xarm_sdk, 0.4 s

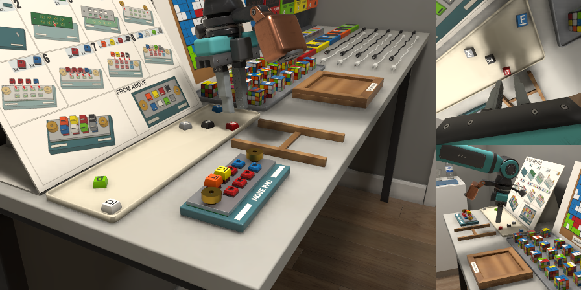R 597 365 52, -21 -2 -98, 12 -99 0, 23. Camera 20 819 293, 74 -54 -40, -59 -81 -1
arm.set_servo_cartesian([596.7, 365.2, 52.2, -179.9, 12.0, 6.7])
arm.set_gripper_position(181)

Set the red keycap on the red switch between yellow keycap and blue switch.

arm.set_servo_cartesian([596.4, 364.5, 28.7, -179.9, 12.0, 7.7])
